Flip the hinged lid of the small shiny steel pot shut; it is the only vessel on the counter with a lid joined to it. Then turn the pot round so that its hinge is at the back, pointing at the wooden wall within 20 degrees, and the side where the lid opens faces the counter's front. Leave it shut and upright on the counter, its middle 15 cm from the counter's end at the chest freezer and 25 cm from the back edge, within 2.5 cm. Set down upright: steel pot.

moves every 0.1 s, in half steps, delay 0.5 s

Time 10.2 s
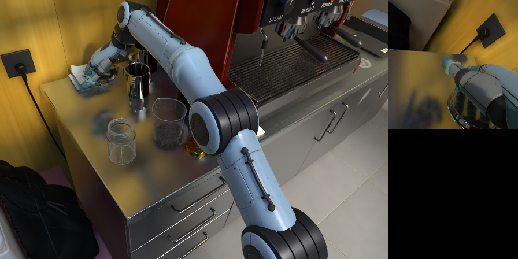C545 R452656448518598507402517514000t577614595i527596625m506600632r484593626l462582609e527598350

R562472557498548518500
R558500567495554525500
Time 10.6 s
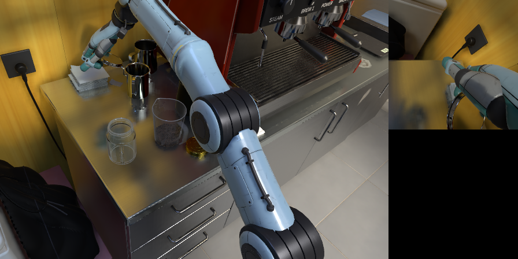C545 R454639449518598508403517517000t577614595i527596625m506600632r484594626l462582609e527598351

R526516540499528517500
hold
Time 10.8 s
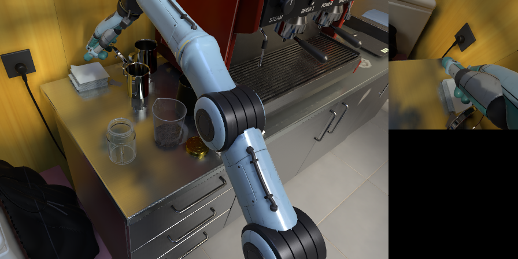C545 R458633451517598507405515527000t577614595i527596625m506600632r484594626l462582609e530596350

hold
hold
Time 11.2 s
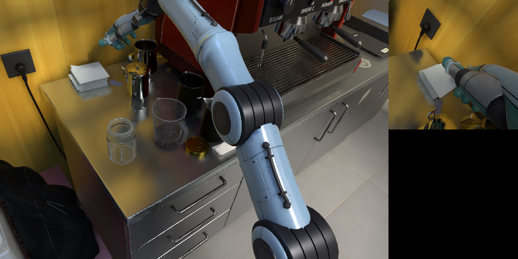C545 R467634462504600500415503553000t577614595i527596625m506600632r484594626l462582609e537592351

Rt513474517i499506514m500503504r500501502
Rt507438539i498517522m499511510r501508510l501506508
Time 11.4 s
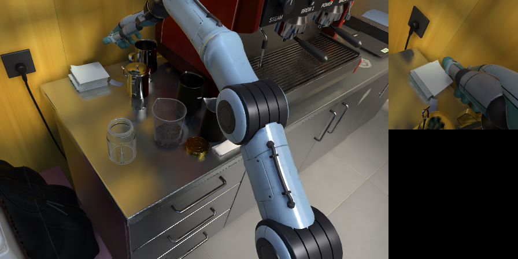C545 R468635464500600500418500558000t577614595i527596625m506600632r484594626l462582609e539592351

Rt475406549i498521519m499517513r501520516l503521516
Rt433400534i498519508m499516510r501525515l503536513
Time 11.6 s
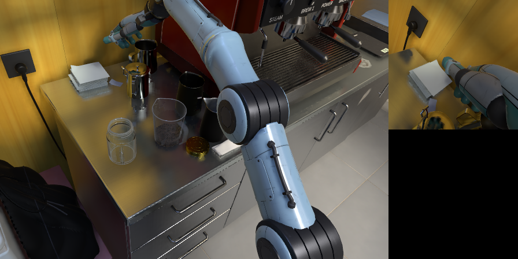C545 R468635464500600500419500558000t577614595i527596625m506600632r484594626l462582609e539591351

Ri499506502m500509505r501521508l504530505
Rt466469500i500502500m500505503l502519497
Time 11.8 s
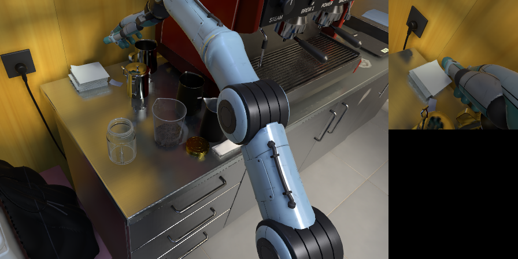C545 R468635464500600500419500558000t578612597i527597627m506600632r484594626l462582609e539591351

Rt491488497i500502500m500505502r500504500l501505498
Rt493496498
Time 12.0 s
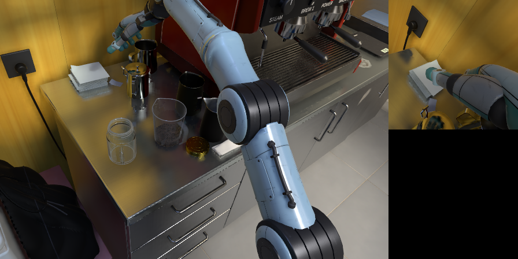C545 R468635464500600500419500558018t589574623i526610645m506608640r484599633l463586614e539591351

Rt494497499l501501500
R502512499t496505501i500495501m500494500r500496500l501498501
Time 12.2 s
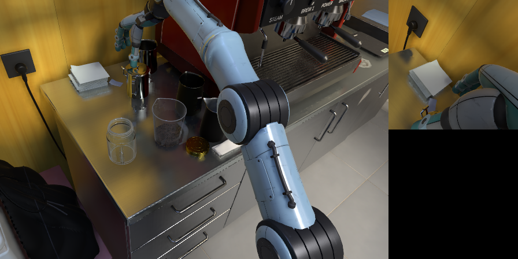C545 R468635464500600500419500558096t543507650i525622649m505619647r485618644l465613625e539591351

R502534499t499509501i500492500m500490500r500492500l500495503
R500560500i500491500m500489500r500490500
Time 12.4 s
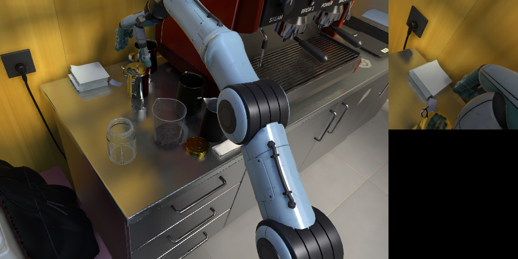C545 R468635464500600500419500558114t524491648i525622649m505622648r485624645l466622623e539591351

R501580502t500505500m500496500r500494500l500496502
R501584502t500504500i500500499m500497500r500496500l500496502
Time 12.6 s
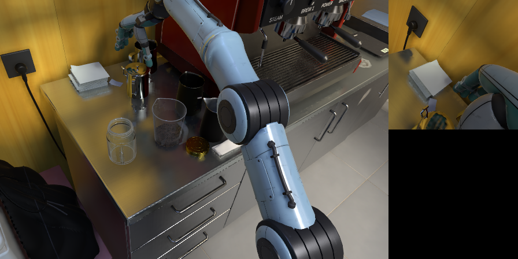C545 R468635464500600500419500558114t520488647i525623649m505625649r485625644l466622622e539591351

R503576501t500502500i500501500
R502556499t500508501i500497500m500497500
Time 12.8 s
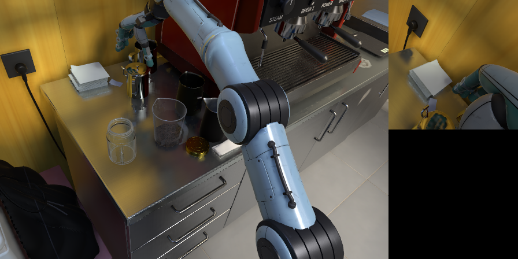C545 R468636464500600500419500558112t518490648i525618650m505621649r485623644l467620624e539591351

Rt500502500i500499500m500499500
R500512500t500499500
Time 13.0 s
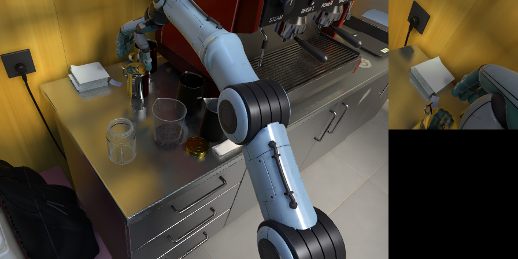C545 R468642464500600500419500558099t518496648i525613650m505614649r485616644l467618625e539591351

hold
hold
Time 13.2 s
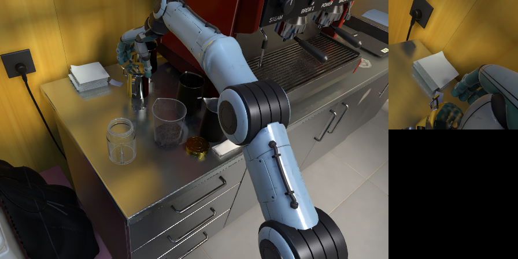C545 R468649464500600500419500558097t518498648i525613649m505614649r485614644l467614627e539591351

hold
Rt500501500i500499500m500498500r500497500l500498501
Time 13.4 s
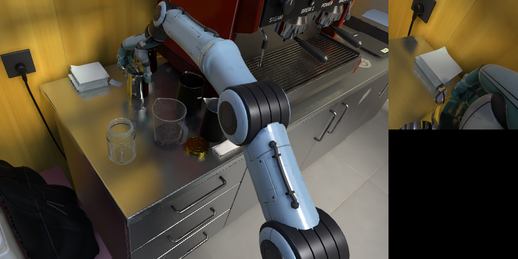C545 R468654464500600500419500558092t518501648i525611649m505612649r485613644l467614627e539592351

Rt500504500i500495500m500495500r500494500l500496502
Rr500494500
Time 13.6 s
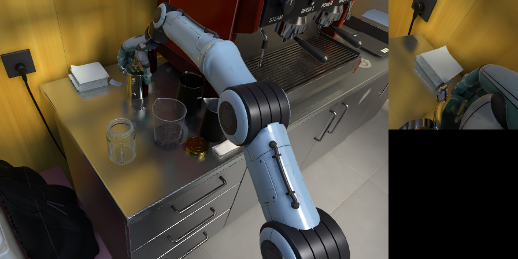C545 R468655464500600500419500558094t518500648i525612649m505612649r485613644l467614627e539592351

Rt500504500i500495500m500495500r500494500l501496501
Rt500498500i500495500m500495500r500494500l501496501
Ri500495500m500495500r500494500l500494501
Ri500495500m500495500r500494500l500493501
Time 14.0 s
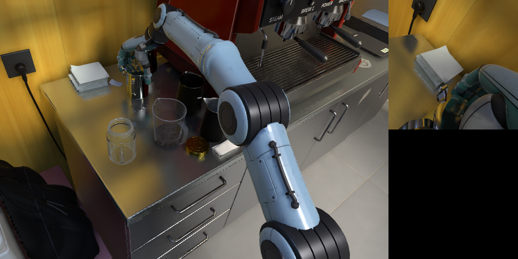C545 R468655464500600500419500558095t518499648i525612649m505612649r485613644l467613627e539592351

Ri500495500m500495500r500495500l500494500
Ri500495500m499495500r500495500l500495500
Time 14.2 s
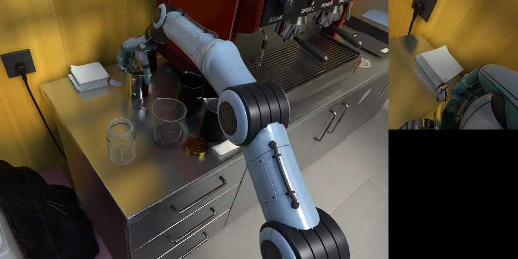C545 R468655464500600500419500558088t518502648i525608649m505608649r485608644l467610629e539592351

Rt500499500i500495500m499495500r500495500l500496500
Ri500495500m500495500r500495500l500495500
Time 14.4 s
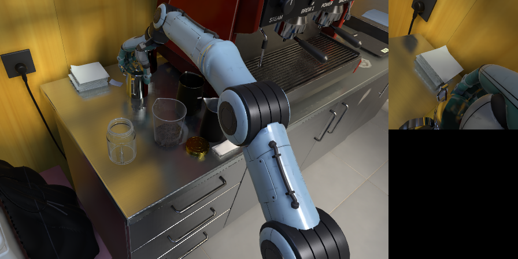C545 R468655464500600500419500558085t518503648i525605649m505605649r485605644l467607629e539592351

Ri500495500m500501500r500495500l500495500
Rt500499500i500495500m500502500r500495500l500495500
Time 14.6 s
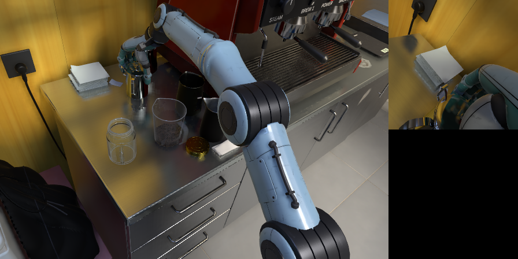C545 R468655464500600500419500558084t518501648i525602649m505602649r485601644l467603630e539592351

Rt500503500i500499500m500499500l500498500
Rt500514501i500495499m500494499
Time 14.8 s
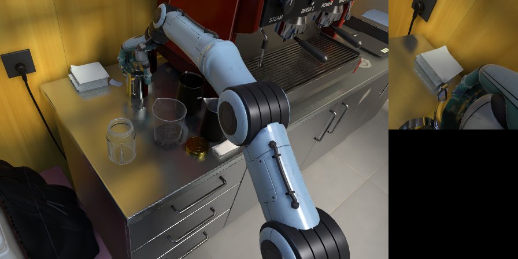C545 R468655464500600500419500558081t518500648i525599649m505599649r485598644l467599630e539592351

Rt501524501i500491499m500492499
R499496498500502500500t501525500i500487498m500493499
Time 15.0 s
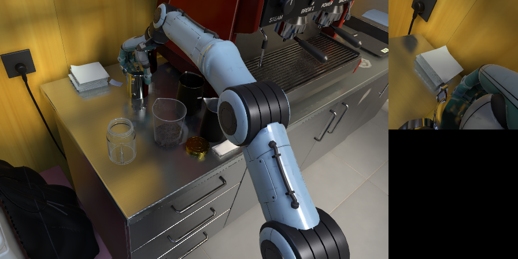C545 R468655464500600500419500558079t518500648i525596649m504596649r485595644l467596630e539592351

R497474495498508501500i500486498m500492499
R493452490498516501500i500485498r500499500l500499500
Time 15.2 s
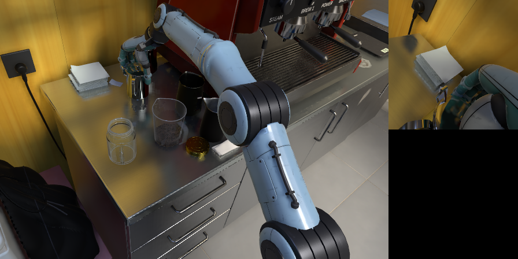C545 R468655464500600500419500558079t518499648i525594649m505597649r485591644l467593630e539592351

R486446478500536500500m501491498
R479458468499554498500
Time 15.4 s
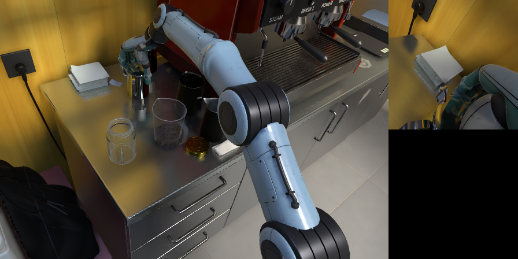C545 R468655464500600500419500558076t518501648i525594649m505595649r485590644l467592630e539592351

R472478458499568498500
R470488455500574500500
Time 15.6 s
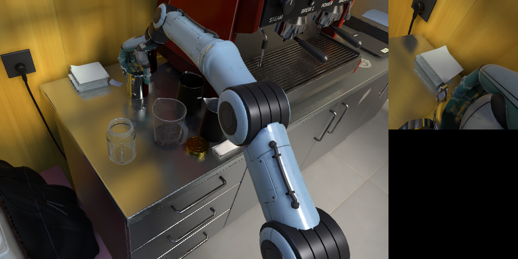C545 R468655464500600500419500558073t518504649i525594649m504595649r485590644l467592630e539592351

R468494452502578499500
R468496452502578499500
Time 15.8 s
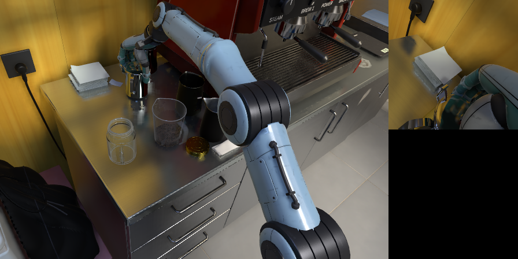C545 R468652464500600500421500561073t518504649i525594649m504595649r485590644l467592630e539591349

R469496453503578498500
R470496455503578498500
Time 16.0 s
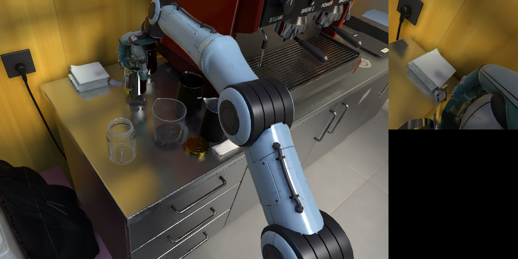C545 R466648461500600499430500572073t518504649i526594649m505595649r485589644l467591630e538587345

R472498454501578497500
R471496452501578497500
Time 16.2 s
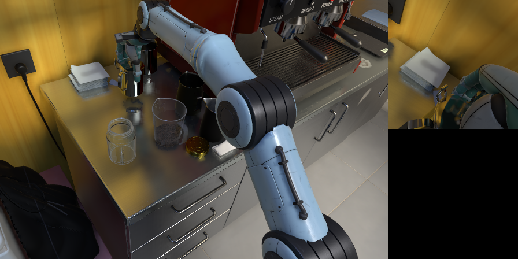C545 R464647458500600498447501585073t518504649i526594649m505595649r485589644l467591630e536583340

R471498452501578497500
R472504454501574497500
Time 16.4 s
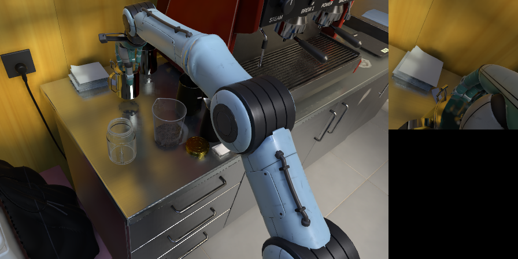C545 R461647454499600498467501594073t518504649i526594649m505595649r485589644l467591630e533580335

R477516462501562497500
R486526471501546497500
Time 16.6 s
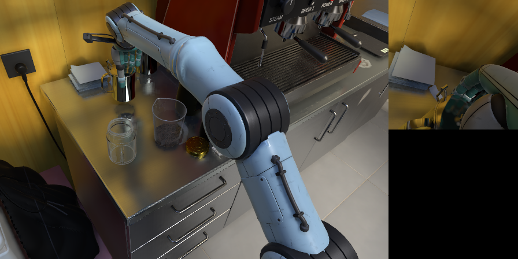C545 R459647450499600499489501599073t518504649i526594649m505595649r485589644l467591630e529580332

R492524484499528498500
R497512492
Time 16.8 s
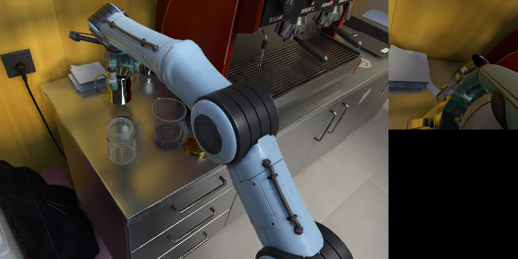C545 R457647446499600499512501599073t518504649i526594649m505595649r485589644l467591630e525581330

hold
hold
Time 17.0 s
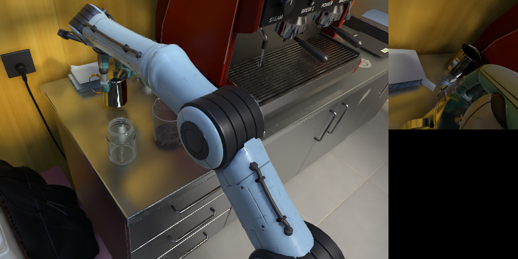C545 R454647442499600500533501594073t518504649i526594649m505595649r485589644l467591630e520584330

hold
hold
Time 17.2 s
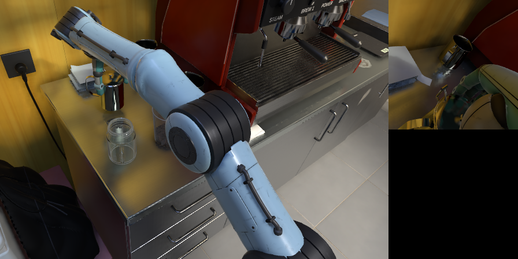C545 R453649440499600500547500588073t518504649i526594649m505595649r485589644l467591630e516587330

R501508497
R501516497
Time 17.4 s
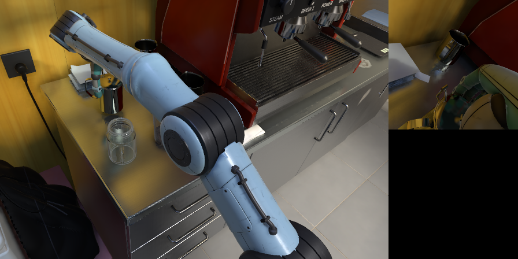C545 R453650439500600500552500586073t518504649i526594649m505595649r485589644l467591630e515589331

R501524497t502522500i498485498
R501524497502500499500
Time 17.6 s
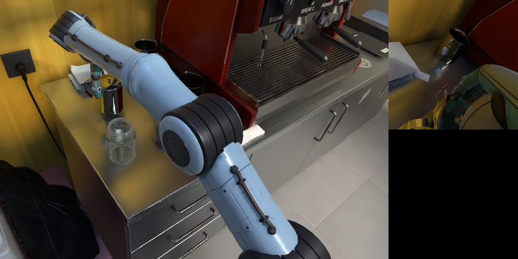C545 R452651439500600499552501585073t518504649i526594649m505595649r485589644l467591630e514589331

hold
R502508499
hold
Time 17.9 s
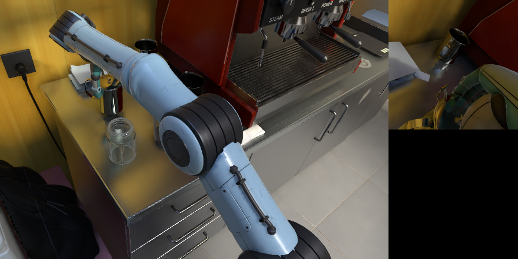C545 R452651439500600499552501585073t518504649i526594649m505595649r485589644l467591630e514589331

hold
R500504500t500511500i500492499m500496499
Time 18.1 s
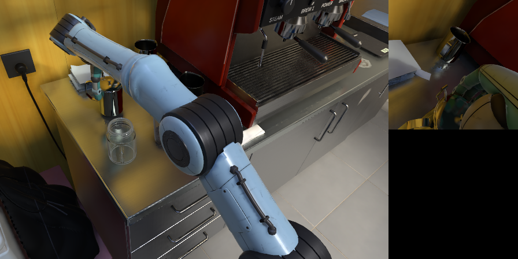C545 R452653438500600499552501585073t518504649i525594649m505595649r485589644l467591630e514589331

Rt499500500i500500501m500500501
Rt500499500i500501500m500501500r500501500l500501500
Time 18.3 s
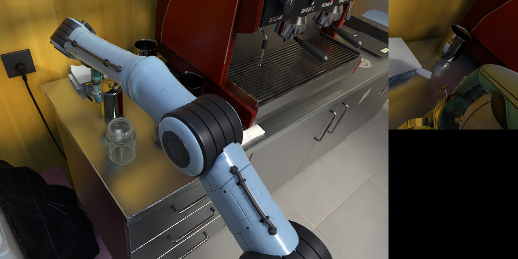C545 R452655438500600500552500585073t519504649i525594649m505595649r485589644l467591630e514589331

hold
Ri500501499m500501499r500502500l500502500
Rt500500501i500501500m500502500r500502500l500502500
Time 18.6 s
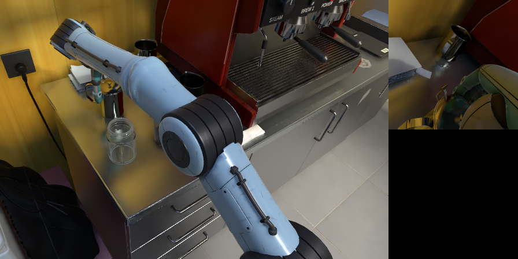C545 R453655438500600500552500585073t519504649i525594649m505595649r485589644l467591630e514589331

Rt500496500i500506500m500505500r500506500l500506500
Rt500490499i500512500m500512500r500512500l500512500
Rt499489499i500514500m500514500r500515500l501510500
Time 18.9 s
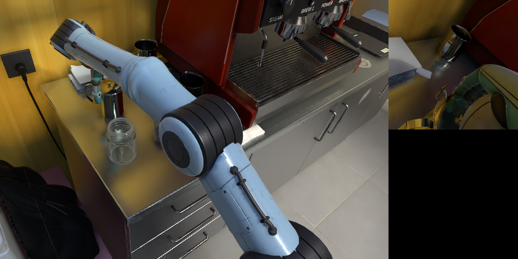C545 R453655438500600500552500585076t519502648i525595650m505596650r485589644l467591630e514589331

Rt499494500i500511500r500514500l501508499
Rt499500500i500505500r500511500l501507498
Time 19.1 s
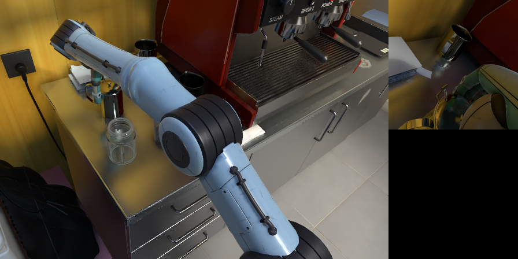C545 R453655438500600500552500585077t519501648i525596649m505597649r485590644l467593630e514589331

Rt500504500r500507500l500507498
Rt500504500l499506498
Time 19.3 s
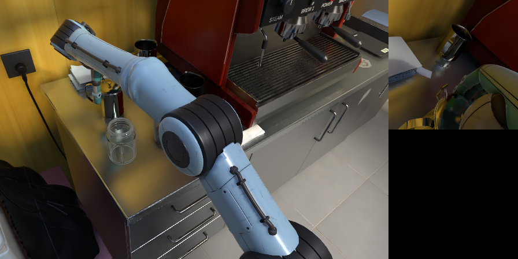C545 R453655438500600500552500585083t519499649i525600649m505600649r485594644l467597630e514589331

Rt500503500
Rt500502500
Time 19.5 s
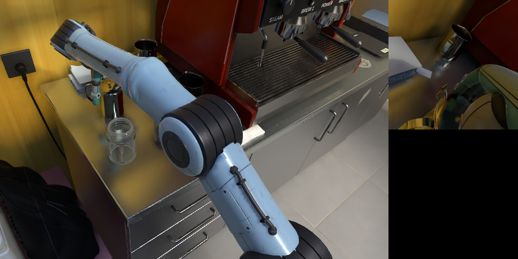C545 R453655438500600500552500585102t518490648i525610649m504610649r485604645l467605630e514589331

Rt500502500
R502486499t500503500
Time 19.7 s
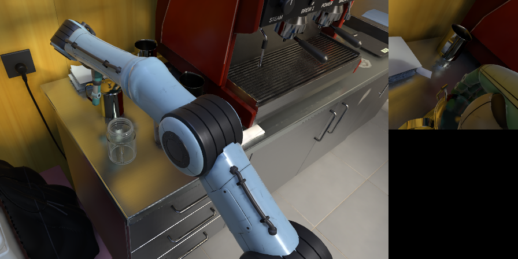C545 R453655438500600500552500585103t518492648i525612649m504612649r485611645l468610629e514589331

R500464500t500503500
R502430499
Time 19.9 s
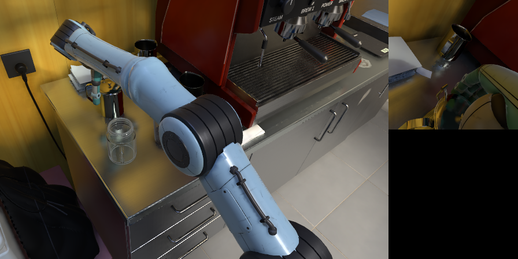C545 R453655438500600500552500585100t518494648i525612649m504612649r485613645l467613628e514589331

R502400499
R510382486
R522378468
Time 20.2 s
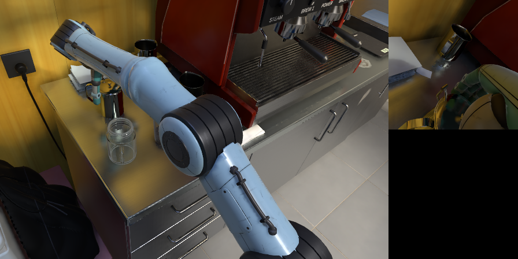C545 R453655438500600500552500585099t518496648i525612649m504612649r485613645l467614627e514589331

R532392455
R536414450
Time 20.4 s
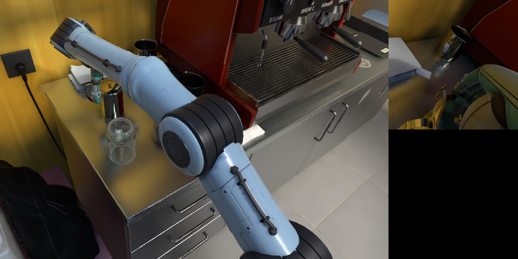C545 R453653438500600500552500585097t518498648i525612649m504612649r485613645l467614627e514589331

R528444460
R518472476
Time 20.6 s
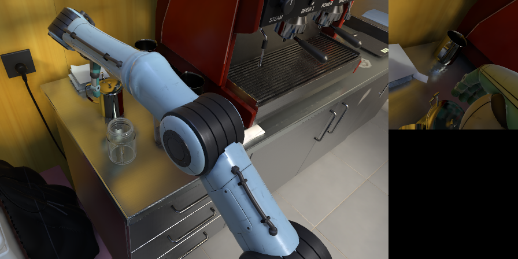C545 R453646438500600500552500585096t518499648i525612649m504612649r485613645l467614627e515588330

hold
R503498498
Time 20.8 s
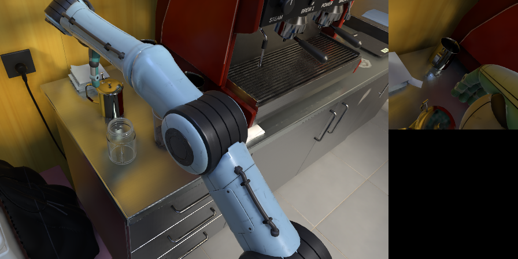C545 R454636436500600500552500585096t518499648i525612649m504612649r485613645l467614627e516585329

hold
hold
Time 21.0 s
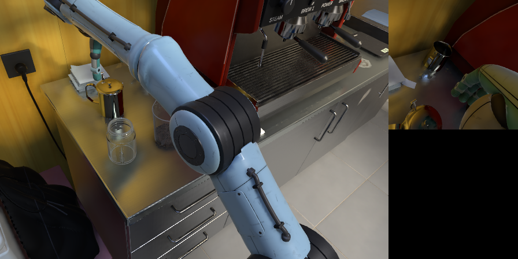C545 R457627432500600500552500585096t518499648i525612649m504612649r485613645l467614627e519580325

hold
hold
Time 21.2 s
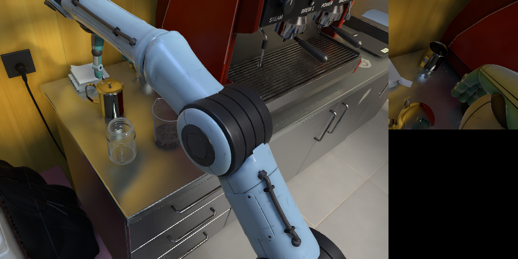C545 R459624429500600501552500585096t518499648i525612649m504612649r485613645l467614627e521577322

hold
hold
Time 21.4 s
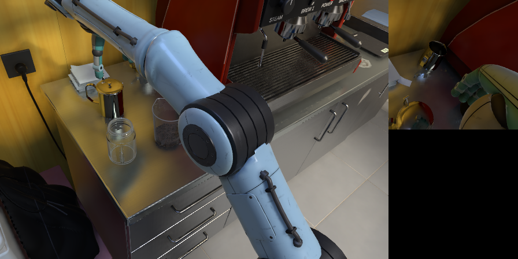C545 R459624429500600500552500585096t518499648i525612649m504612649r485613645l467614627e521576322

hold
hold
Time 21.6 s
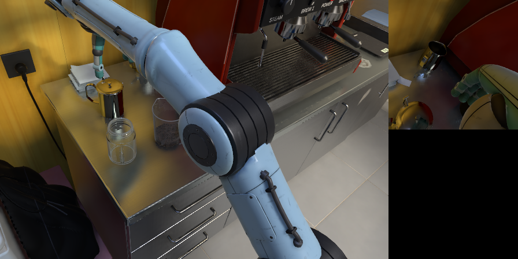C545 R459624429500600500552500585096t518499648i525612649m504612649r485613645l467614627e521576322

hold
hold
